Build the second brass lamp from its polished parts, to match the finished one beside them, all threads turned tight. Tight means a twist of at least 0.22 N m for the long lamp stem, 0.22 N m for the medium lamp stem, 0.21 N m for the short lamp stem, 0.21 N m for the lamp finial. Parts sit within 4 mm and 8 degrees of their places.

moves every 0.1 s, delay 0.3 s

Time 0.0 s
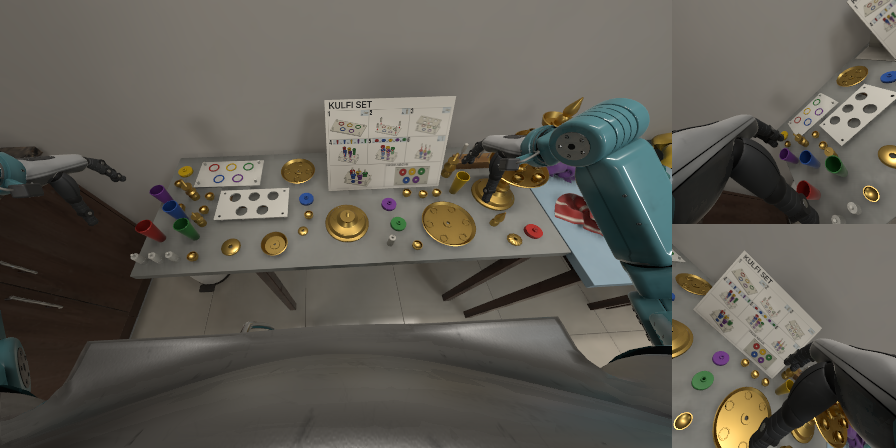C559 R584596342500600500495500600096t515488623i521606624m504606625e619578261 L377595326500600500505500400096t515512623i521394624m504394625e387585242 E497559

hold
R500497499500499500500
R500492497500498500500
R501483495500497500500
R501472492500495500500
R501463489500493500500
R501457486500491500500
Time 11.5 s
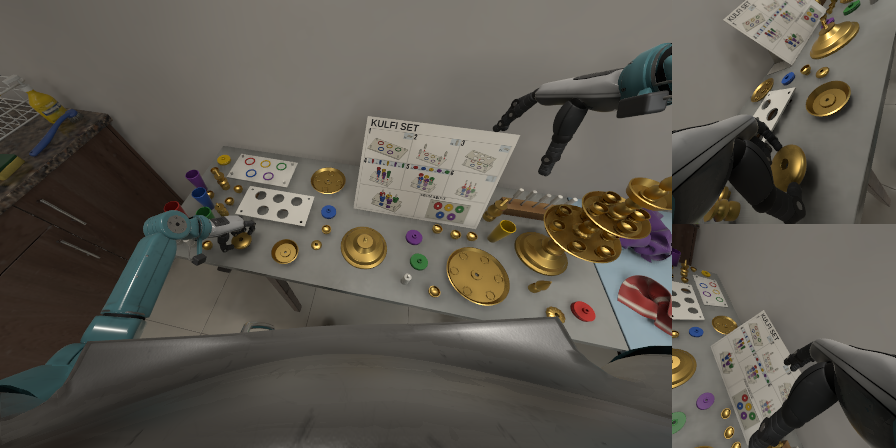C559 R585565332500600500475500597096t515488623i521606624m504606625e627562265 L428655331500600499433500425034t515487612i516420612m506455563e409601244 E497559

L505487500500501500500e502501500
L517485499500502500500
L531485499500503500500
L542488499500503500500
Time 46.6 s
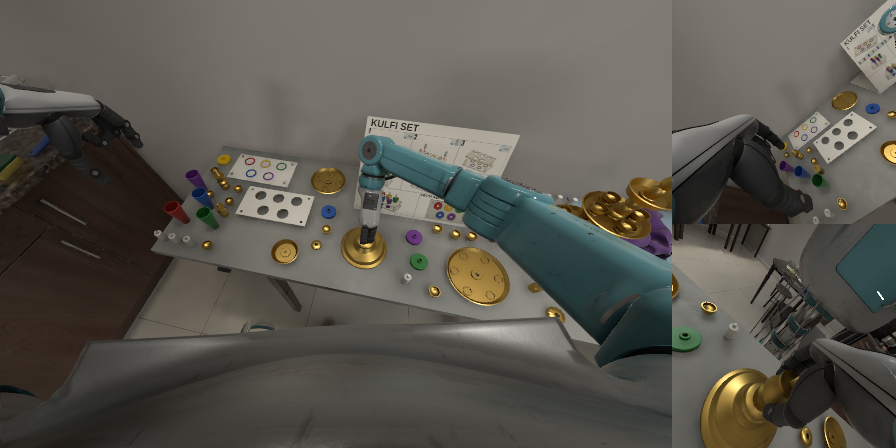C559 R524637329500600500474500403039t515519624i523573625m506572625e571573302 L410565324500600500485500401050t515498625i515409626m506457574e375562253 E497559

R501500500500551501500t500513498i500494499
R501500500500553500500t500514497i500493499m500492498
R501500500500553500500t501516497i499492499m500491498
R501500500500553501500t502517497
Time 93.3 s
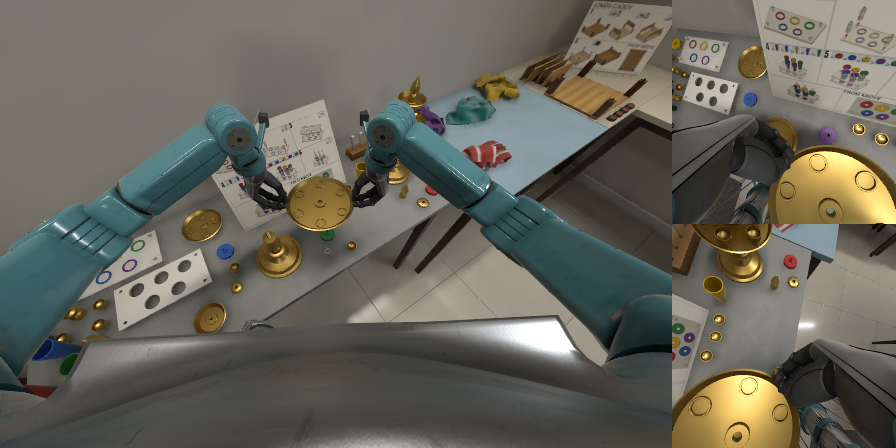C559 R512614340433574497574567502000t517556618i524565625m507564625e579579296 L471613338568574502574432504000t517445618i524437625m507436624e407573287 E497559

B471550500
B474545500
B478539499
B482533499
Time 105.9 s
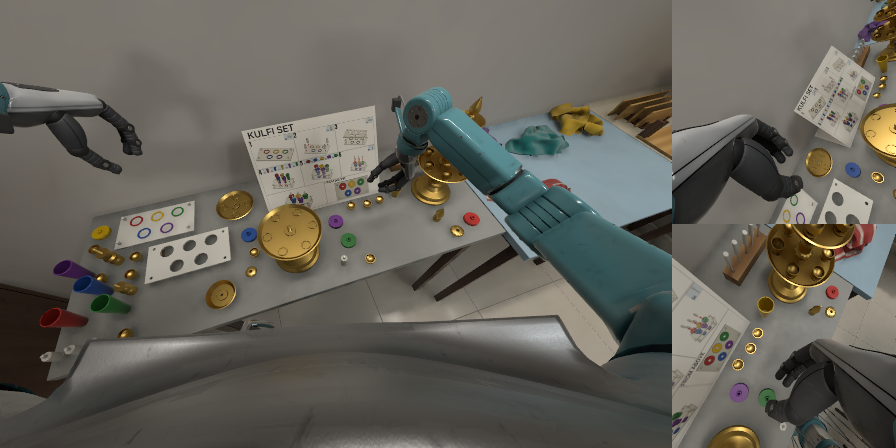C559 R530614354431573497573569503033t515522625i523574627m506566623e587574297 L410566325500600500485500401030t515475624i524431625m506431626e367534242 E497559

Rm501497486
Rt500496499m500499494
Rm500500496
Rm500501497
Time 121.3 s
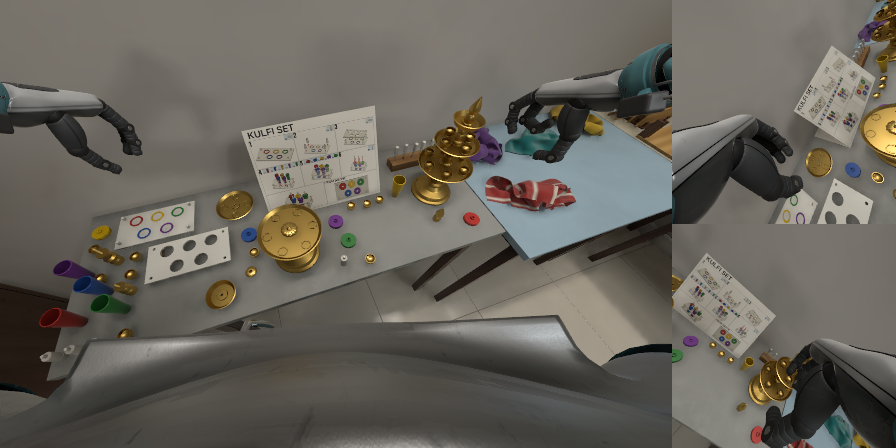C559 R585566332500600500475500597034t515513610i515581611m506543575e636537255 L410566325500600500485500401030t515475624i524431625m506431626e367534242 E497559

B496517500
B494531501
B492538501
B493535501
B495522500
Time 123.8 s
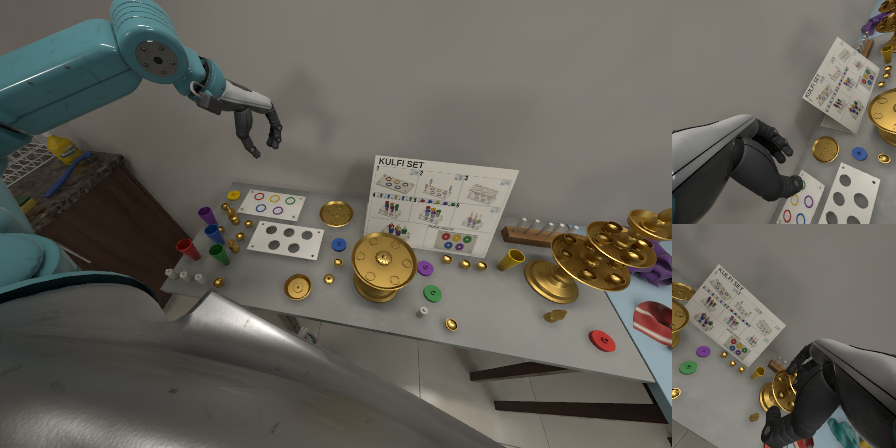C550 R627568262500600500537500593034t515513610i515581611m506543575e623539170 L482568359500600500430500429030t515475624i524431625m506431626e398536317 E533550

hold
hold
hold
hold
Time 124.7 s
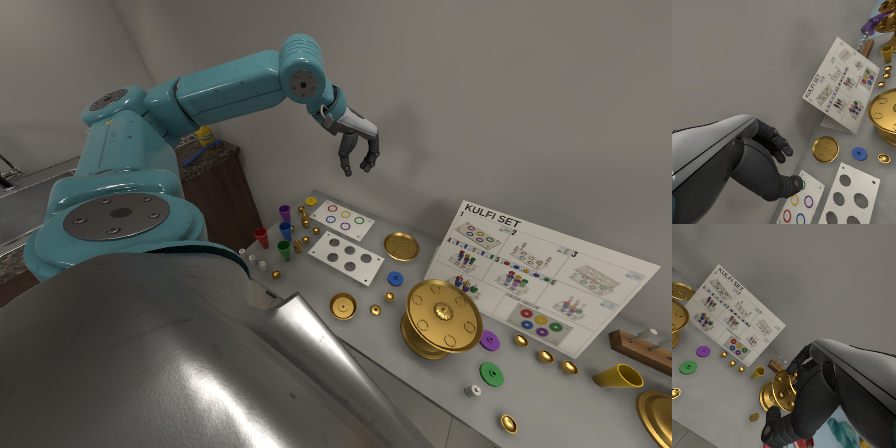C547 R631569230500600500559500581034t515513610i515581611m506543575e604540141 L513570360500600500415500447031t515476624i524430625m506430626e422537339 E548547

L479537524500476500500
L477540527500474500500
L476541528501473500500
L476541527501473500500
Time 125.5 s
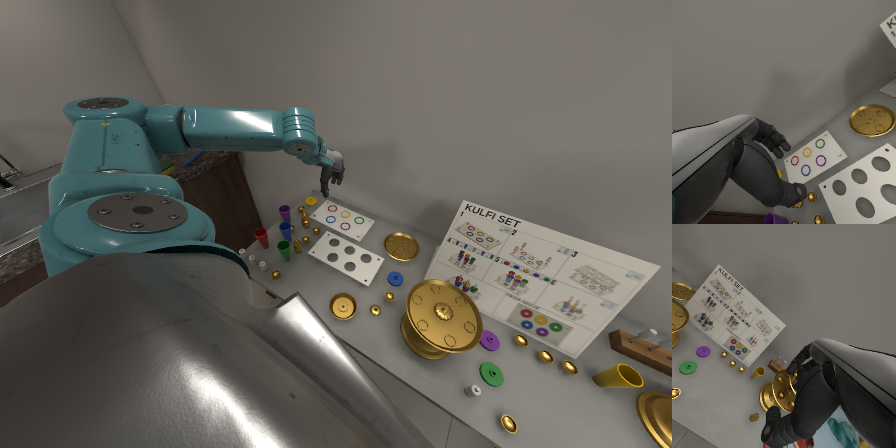C547 R631569230500600500559500581034t515513610i515581611m506543575e604540141 L495602381500600499471499404050t515486624i524420625m506421626e418540337 E548547

L476541528500475500500
L476540528500475501500
L476540528501477501500
L476539528501479500500
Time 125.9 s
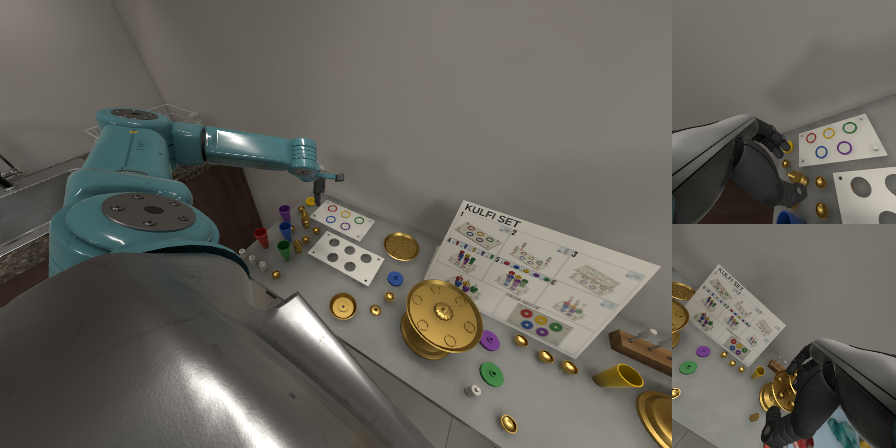C547 R631569230500600500559500581034t515513610i515581611m506543575e604540141 L486618391501600499505499400050t515486624i524420625m506421626e423545339 E548547

L476536528500482500500e519516506
L478531525500485500500
L485522519501489500500
L491514511501493500500
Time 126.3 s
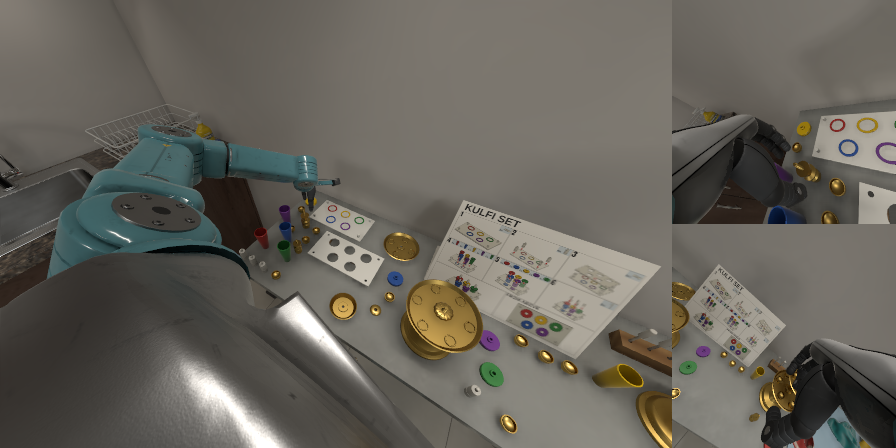C547 R631569230500600500559500581034t515513610i515581611m506543575e604540141 L475635403500600499536499407050t515486624i524420625m506421626e430553342 E548547

L496506506
hold
hold
hold
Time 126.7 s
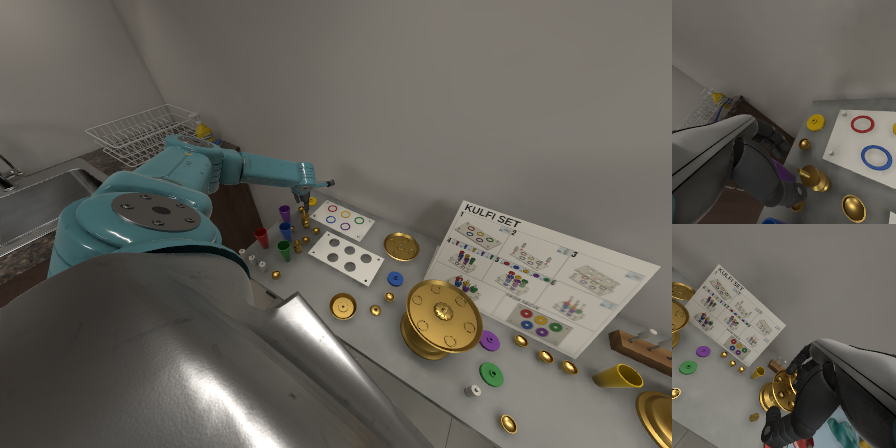C547 R631570230500600500559500581034t515513610i515581611m506543575e604540141 L470642409500600500546500411050t515486624i524420625m506421626e435558343 E548547

hold
L501505499
L501511499
L501520499499500501500
L501526500
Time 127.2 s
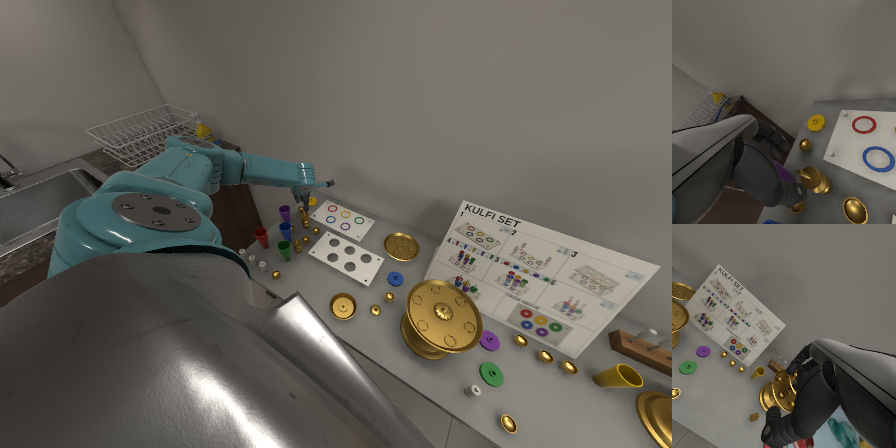C547 R631569230500600500559500581034t515513610i515581611m506543575e604540141 L470643409500600500546500411050t515486624i524420625m506421626e435558343 E548547

L502530500
L500531499
L500529499
L500525500
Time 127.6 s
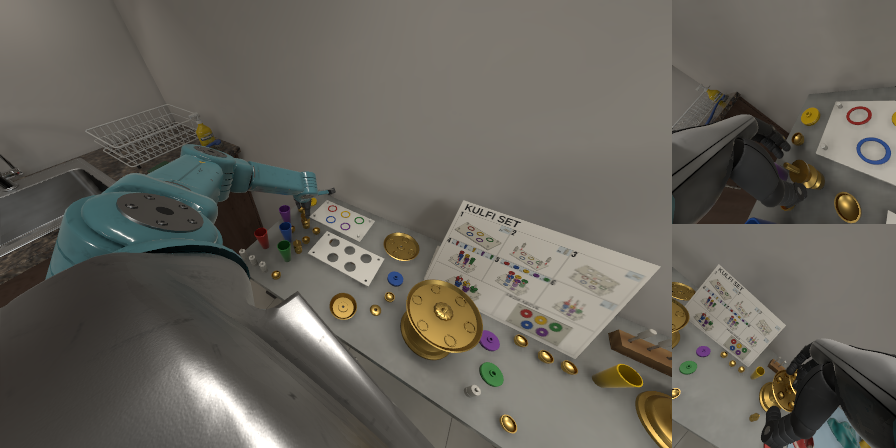C547 R631569230500600500559500581034t515513610i515581611m506543575e604540141 L471655409499600499546500411050t515486624i524420625m506421626e440564343 E548547

L500518500
L500512500
L500506500
hold
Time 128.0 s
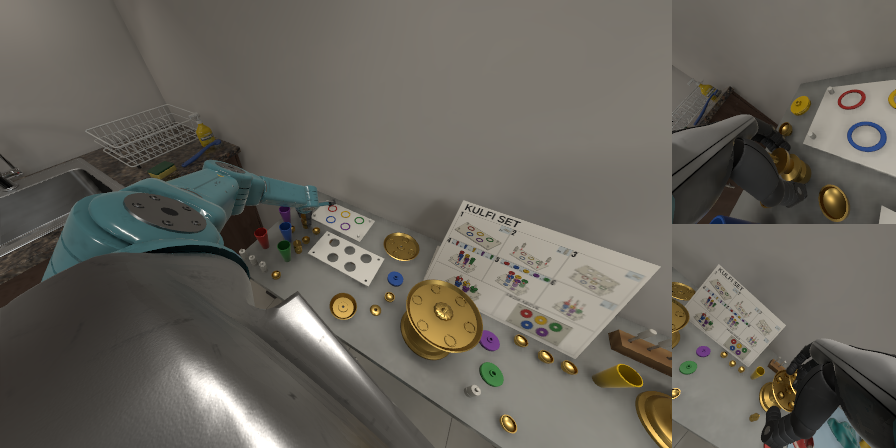C547 R631569230500600500559500581034t515513610i515581611m506543575e604540141 L471664409499600499546500411050t515486624i524420625m506421626e446571342 E548547

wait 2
Lt500494500i500505500m500506500
hold
Li500505500m500506500
Lt500496500i500505500m500506500
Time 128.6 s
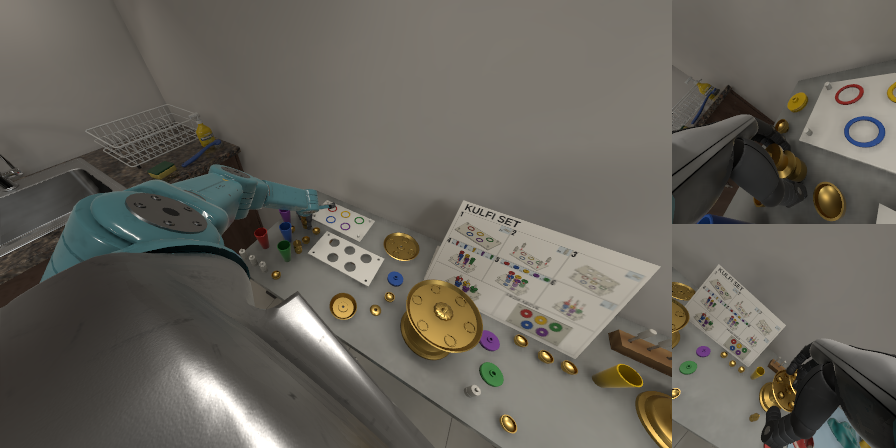C547 R631569230500600500559500581034t515513610i515581611m506543575e604540141 L471665409499600500546500411050t515486624i524421625m506421626e447572341 E548547

Lt500496500i500505500m500506500
Li500505500m500506500
Lt500496500i500505500m500506500
Lt500496500i500505500m500506500
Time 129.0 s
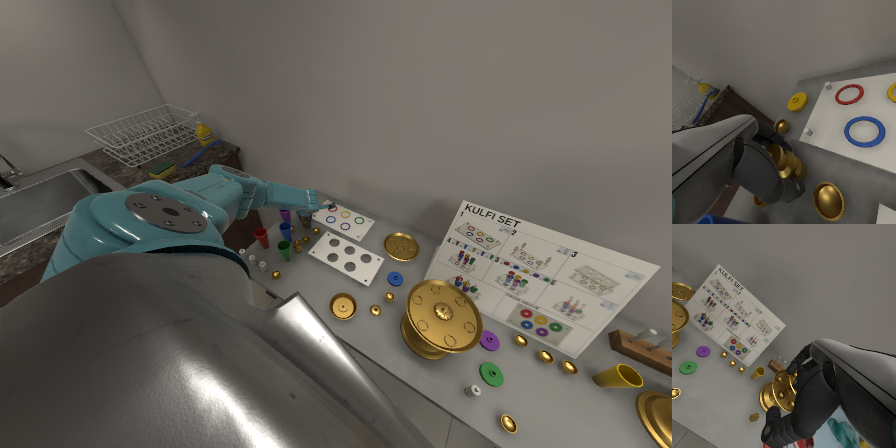C547 R631569230500600500559500581034t515513610i515581611m506543575e604540141 L471665409499600500546500411034t515479624i524428625m506431626e447572341 E548547

Lt500496500i500505500m500501499
Lt500496500i500505500m500500499
Lt499495500i500505500
Lt500497499i500502499m500503499
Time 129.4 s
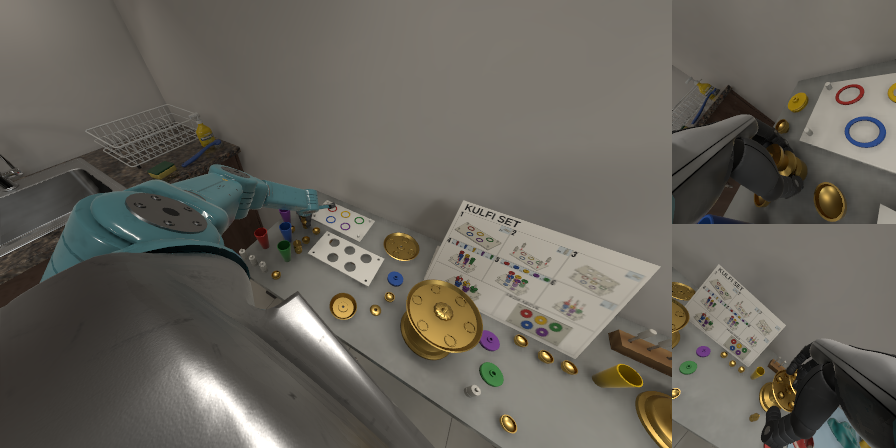C547 R631569230500600500559500581034t515513610i515581611m506543575e604540141 L471665409499600500546500411025t516475624i524434625m506435626e447572341 E548547

Lt501490497i499505498m500506498
Lt502484495i499508497m500510497
Lt502483495i499509497
Lm499511496
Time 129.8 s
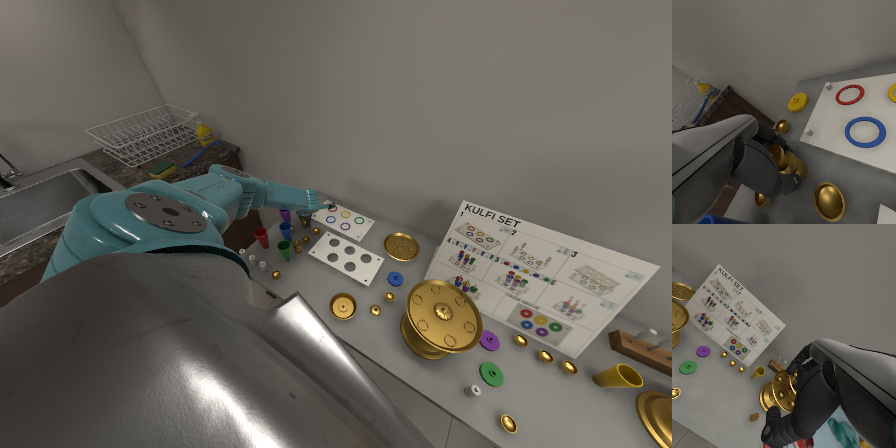C547 R631569230500600500559500581034t515513610i515581611m506543575e604540141 L471665409499600500546500411022t515473624i524436626m506435625e447572341 E548547

L501499500t501485496
L501495500
L500488500
L499480501
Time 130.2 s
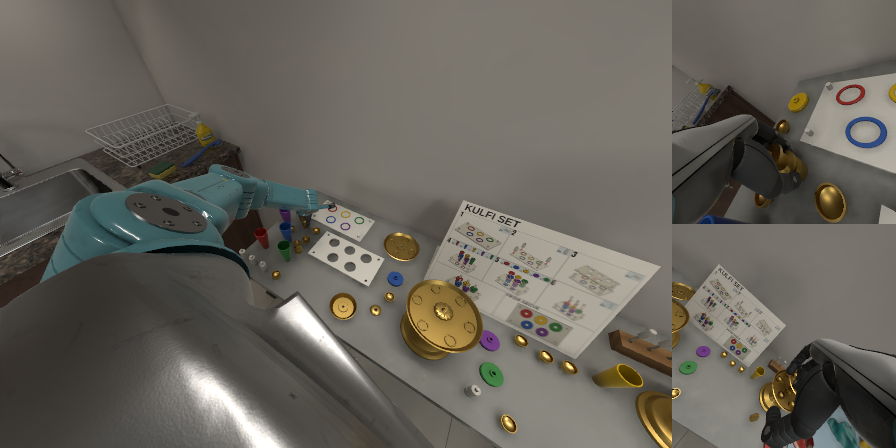C547 R631569230500600500559500581034t515513610i515581611m506543575e604540141 L471665409499600500546500411019t516470624i524437625m506435626e447572341 E548547

L503475497500501500500e486481505
L508473491500502500500
L517477482500504500500
L526482473500506500500
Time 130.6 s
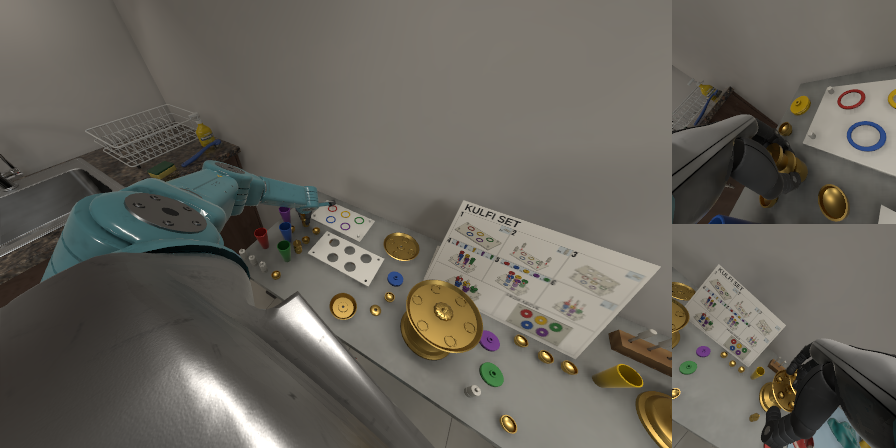C547 R631569230500600500559500581034t515513610i515581611m506543575e604540141 L472658408499600500545500411019t515470624i524437625m506436626e443567342 E548547

L532485466500508500500
L534486463499508500500
L535487462499508500500
L536487463500509500500e505499502
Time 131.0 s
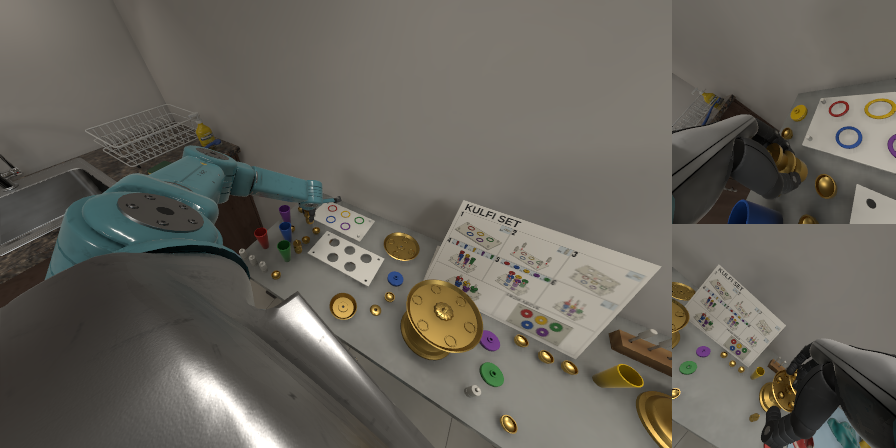C547 R631569230500600500559500581034t515513610i515581611m506543575e604540141 L480651400499600500539501408019t515470624i524437625m506436626e438562343 E548547

L536487463500509500500e509500503
L535487463499508500500
L535487462499508500500
L535487462499509500500
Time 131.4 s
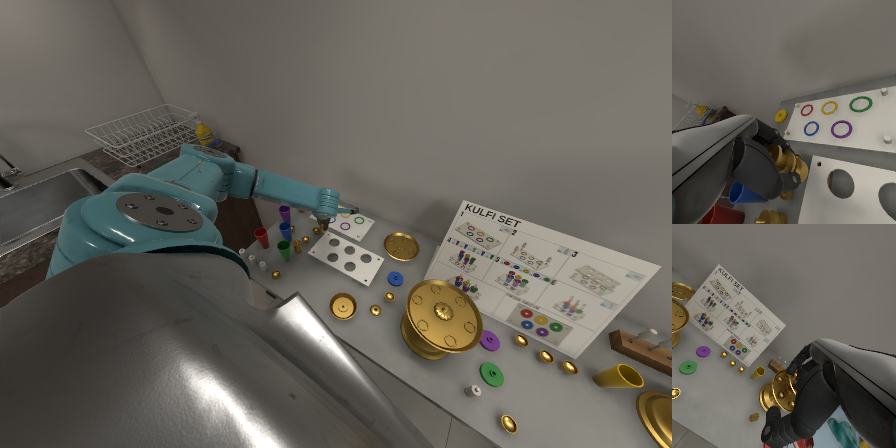C547 R631569230500600500559500581034t515513610i515581611m506543575e604540141 L495645383499600501527501404018t515470624i524437625m506437625e440562344 E548547

L535487463500508500500
L535487463500508500500e523507502
L535486463500508500500e526506502
L535485463499508500500e528508501
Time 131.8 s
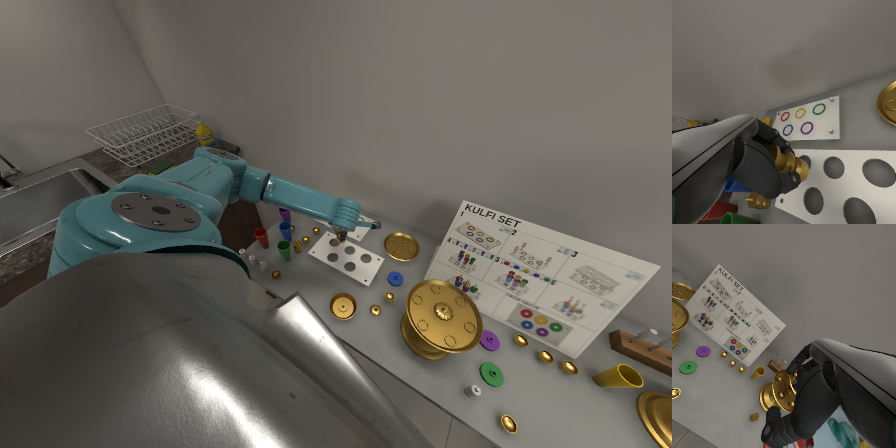C547 R631569230500600500559500581034t515513610i515581611m506543575e604540141 L512639365499600500513500401018t515470624i524437625m506437625e447565344 E548547

L534485463499508500500e530509499
L534485463500508500500e533508498
L535485463500508500500e536507496
L535485463500508500500e537507494
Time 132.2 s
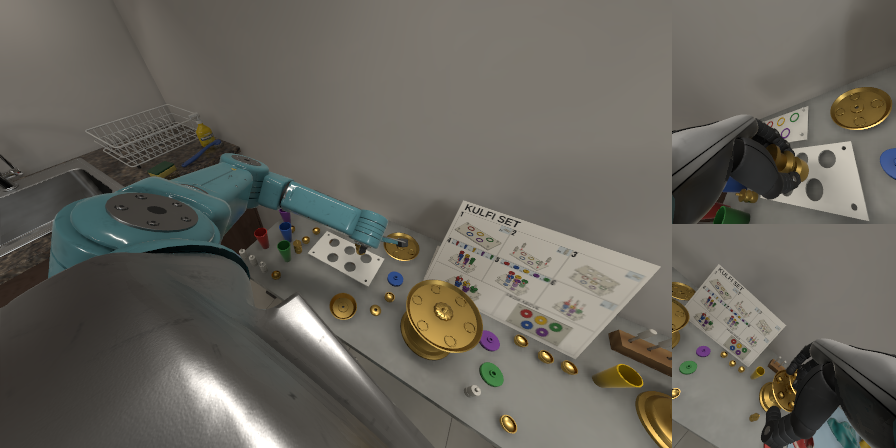C547 R631569229500600500559500581034t515513610i515581611m506543575e604540141 L527633349499600500501500400018t515470624i524437625m506437625e459569344 E548547

L535484463500508500500t503486496i498508498m500511495e538506492
L534485463499507500500e539505490
L534485463499507500500e540503488
L534484463500508500500e540501486
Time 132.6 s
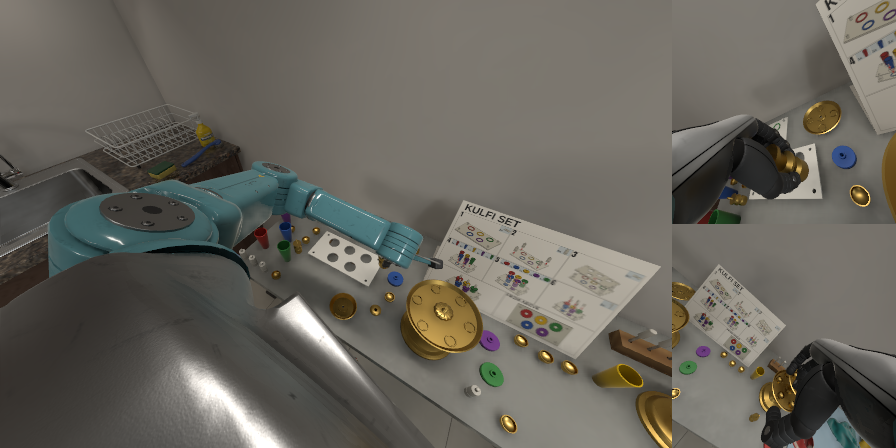C547 R631569230500600500559500581034t515513610i515581611m506543575e604540141 L540628335499600501491500400018t515470624i524437625m506437625e475572342 E548547

L534485463500508500500e540500484
L535487463500508499500e540498481
L532492466500507499500e535499480
L526497472500506500500e527500481
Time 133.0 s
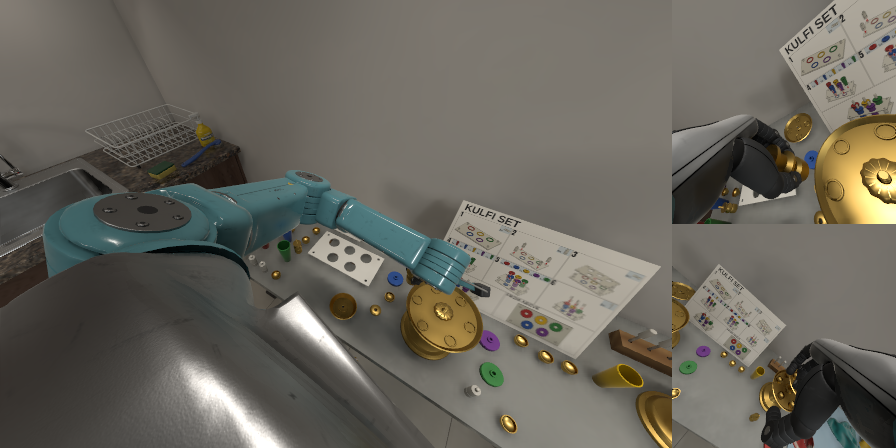C547 R631569230500600500559500581034t515513610i515581611m506543575e604541141 L554621319499600500480500402018t517470624i524437625m506437625e492573336 E548547

L517503481500504500500e517502486
L508507490e507503493
L502507497t500486496e501503497
L500503500e499501500
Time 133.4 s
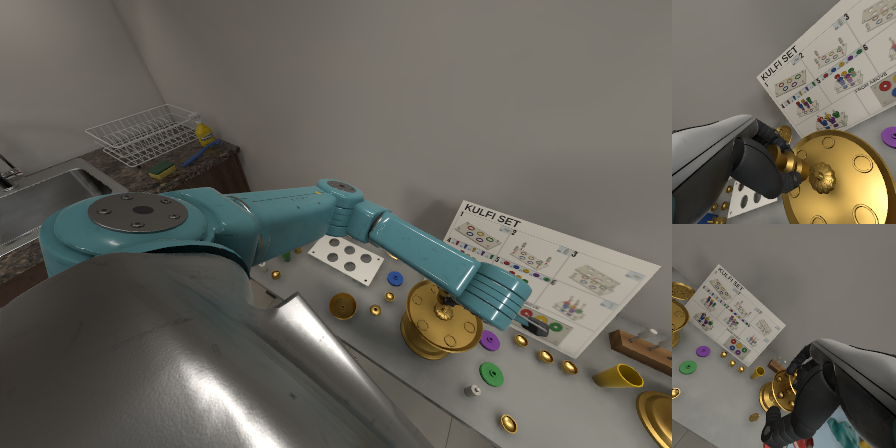C547 R631569230500600500559500581034t515513610i515581611m506543575e604540141 L567619306499600500470500404018t517470624i524437625m506437625e504573328 E548547

L500500500
hold
hold
hold
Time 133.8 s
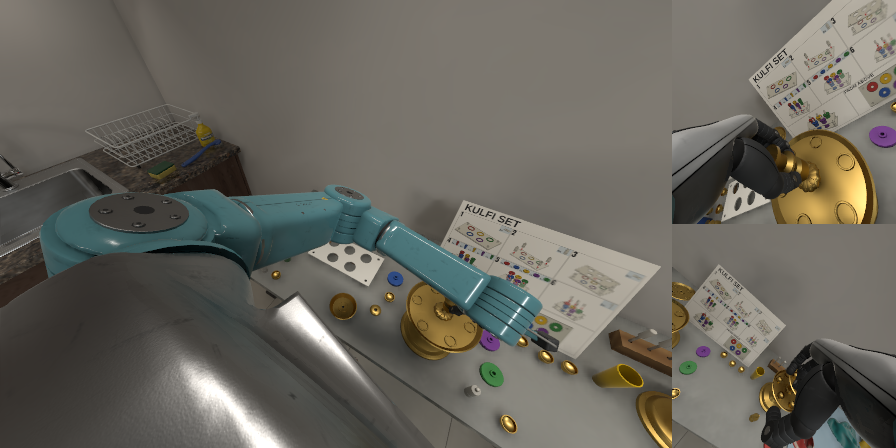C547 R631569230500600500559500581034t515513610i515581611m506543575e604540141 L568622305499600500470500405018t516470624i524437625m506437625e505574327 E548547

L500501499498500503500
L500503498496500505500
L500505499497500504500
L500505500
L500505500
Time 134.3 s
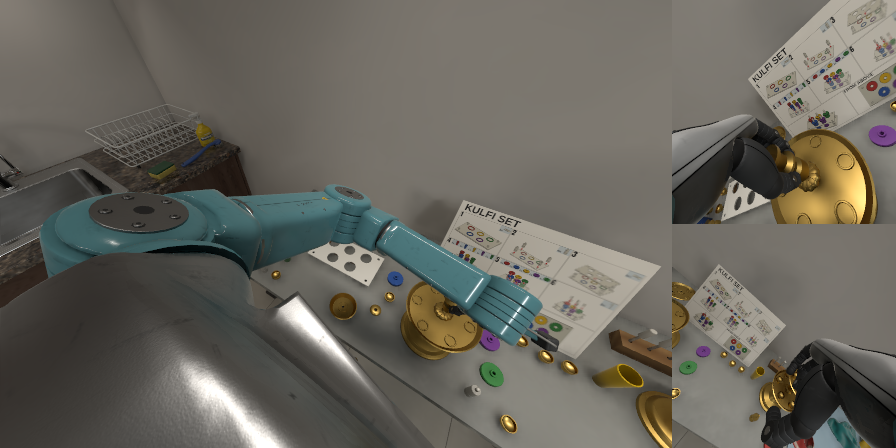C547 R631569230500600500559500581034t515513610i515581611m506543575e604540141 L568623304496600497470496405018t516470624i524437625m506437625e505574327 E548547

L500506500
L499508500
L499509500
L499509500
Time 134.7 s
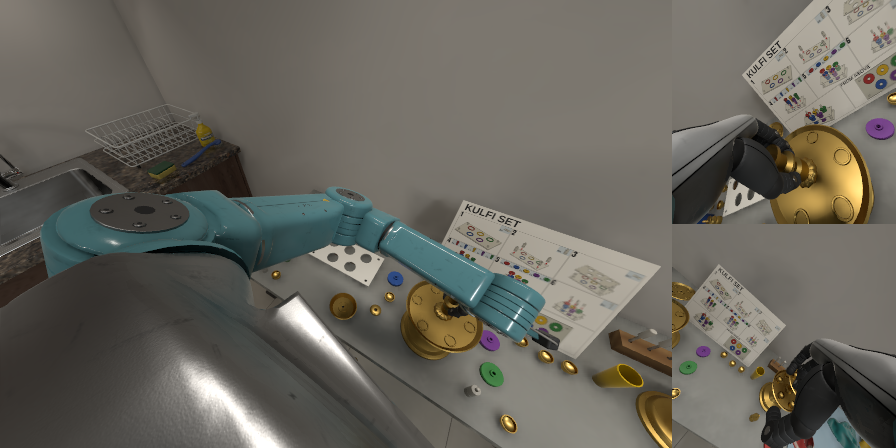C547 R631569230500600500559500581034t515513610i515581611m506543575e604540141 L569624304495600497470496405018t516471624i524438625m505437625e506574326 E548547

hold
hold
L499506500t501484496i499505499
L499503500
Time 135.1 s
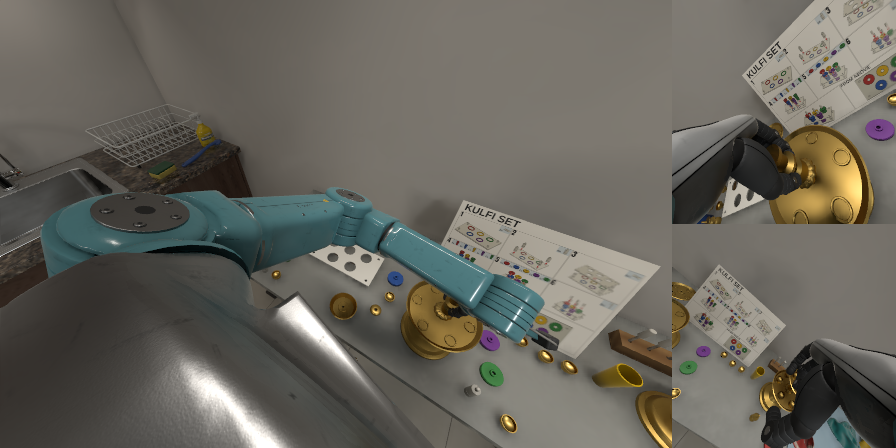C547 R631569230500600500559500581034t515513610i515581611m506543575e604540141 L569624304495600497470496405018t516472624i523439625m505438625e506575326 E548547

L499500500
L499496500
L499494500e501493504
L500492500i499508498e502490505
Le501494503
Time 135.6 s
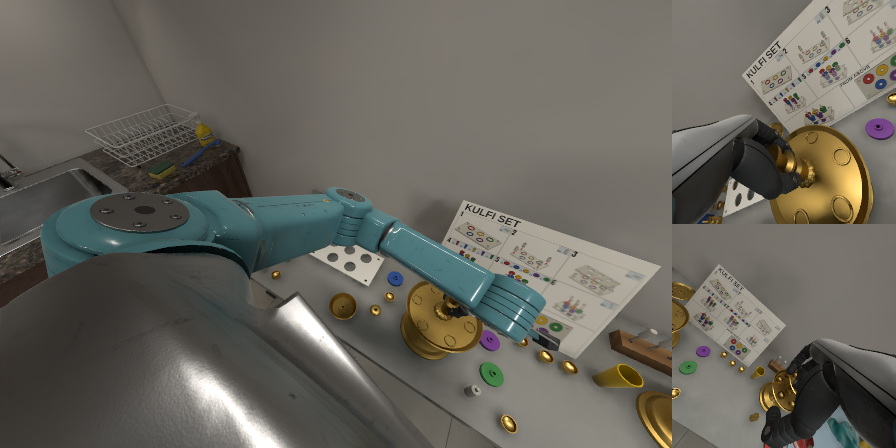C547 R631569229500600500559500581034t515513610i515581611m506543575e604540141 L568623304494600497470495405018t515470624i524437625m506437625e505574326 E548547

hold
hold
hold
hold
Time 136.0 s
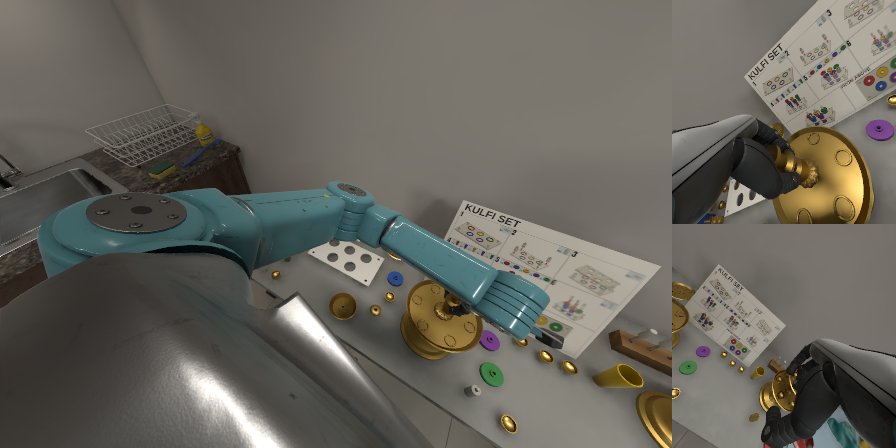C547 R631569230500600500559500581034t515513610i515581611m506543575e604540141 L568622304494600497470495405018t515470624i524438625m506437625e506572327 E548547

hold
L499501501503500500500
L499503502505500499500
L499504501504500499500
L499505500
L500505500
L500505500
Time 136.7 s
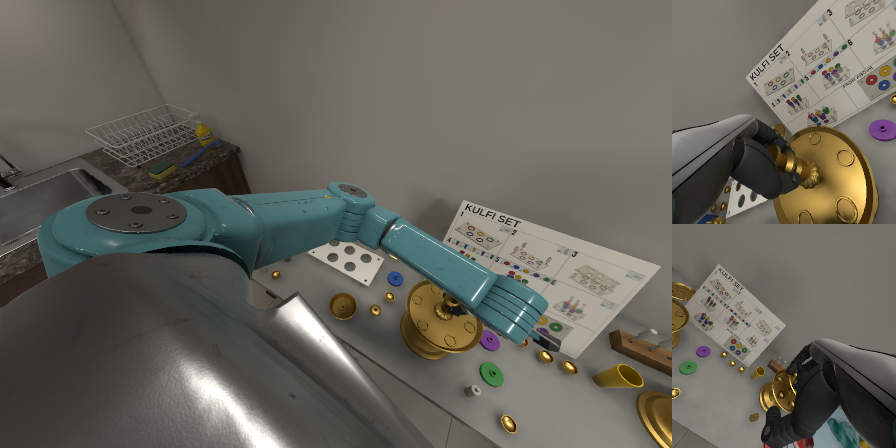C547 R631569230500600500559500581034t515513610i515581611m506543575e604540141 L568623305495600501470499405018t515471624i524438625m506437625e506573327 E548547

L500506499500501500500
L500504499
L500502498
hold
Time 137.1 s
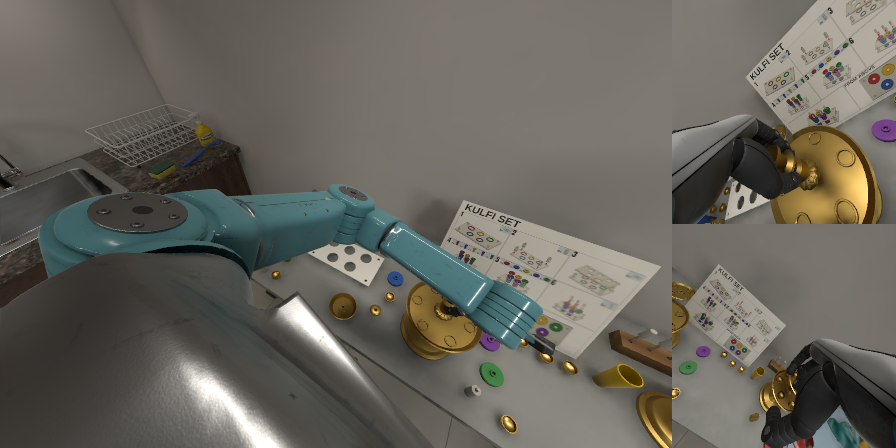C547 R631569230500600500559500581034t515513610i515581611m506543575e604540141 L568626305495600502470501405018t515470624i524437625m506437625e506574326 E548547

hold
L499502499500505500500
L499501498500512500500
L499501498499522500500
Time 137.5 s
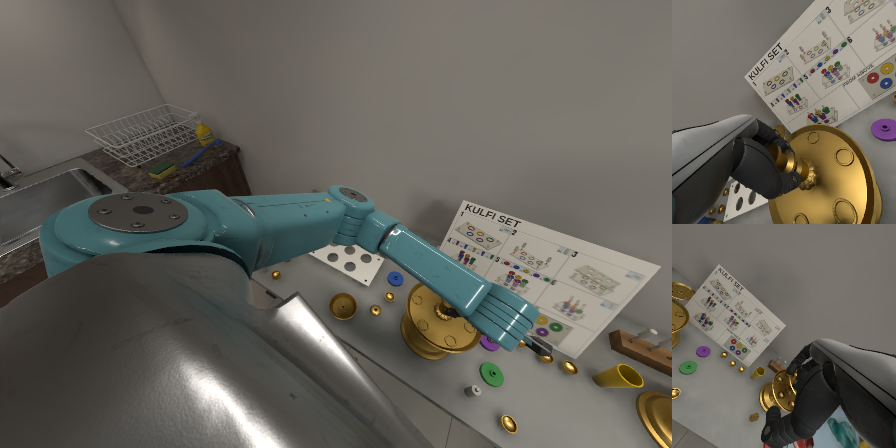C547 R631569230500600500559500581034t515513610i515581611m506543575e604540141 L568626305495600503469501405018t515470624i524438625m506437625e506574326 E548547

L499502498499531501500e483487521
L499501499499540501500
L499501498499547501500e470479528
L498501498499551501500
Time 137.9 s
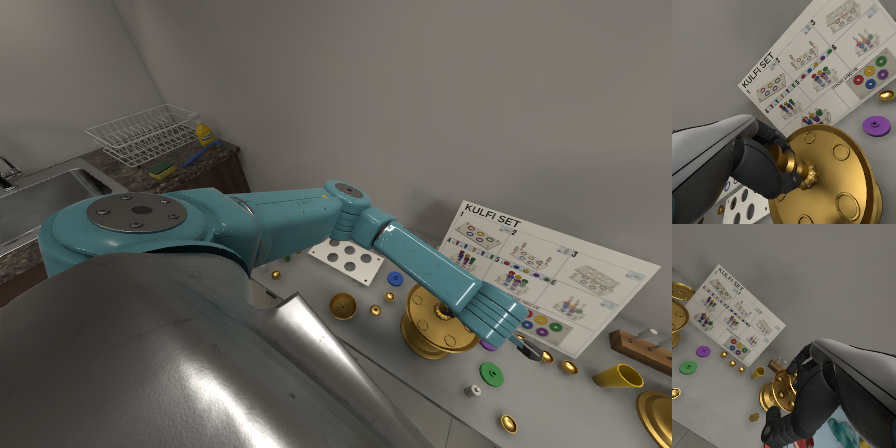C547 R631569230500600500559500581034t515513610i515581611m506543575e604540141 L568626305496600505442502418019t516471624i524438625m505437625e502570332 E548547

L497501498498552501500e471475523
L497501498498551501500
L496501498499549502500
L496501498499541502500e501468507
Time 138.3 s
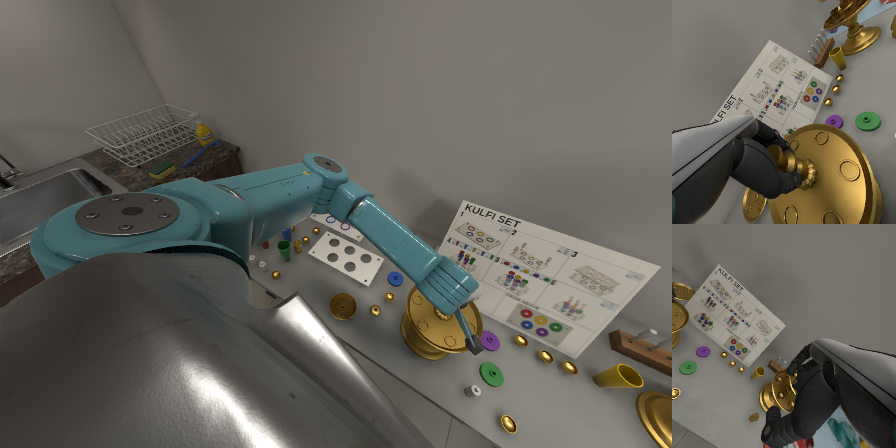C547 R631569230500600500559500581034t515513610i515581611m506543575e604540140 L568626305499600507405502468019t516471624i524438625m505437625e489561342 E548547

L496501498499532501500t500486496i498508497m501512494e508469503
L496501498499527502500e515469499
L496501498500525502500
L497500499500524502500
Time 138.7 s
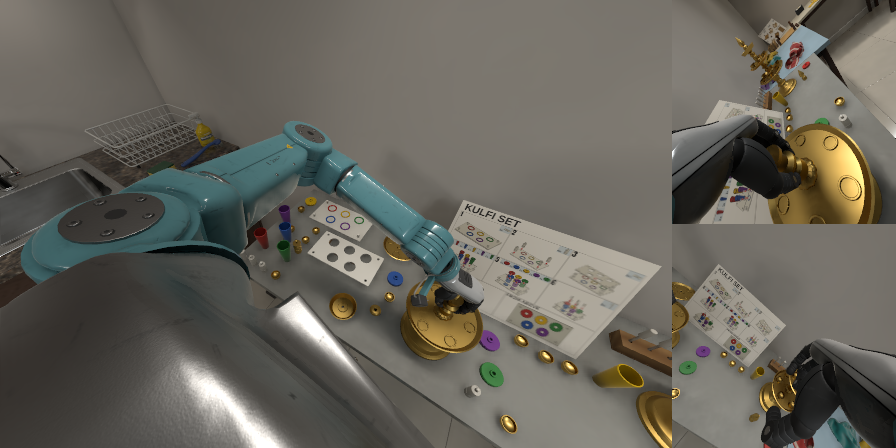C547 R631569229500600500559500581034t515513610i515581611m506543575e603540140 L568626305504600505407502538019t515471624i524438625m505436625e487549346 E548547

L497500499500523502500t503486496e502512498
L497500499500523502500e494528499
L496500499500524502500e497531496
L496500500501532502500e507530491
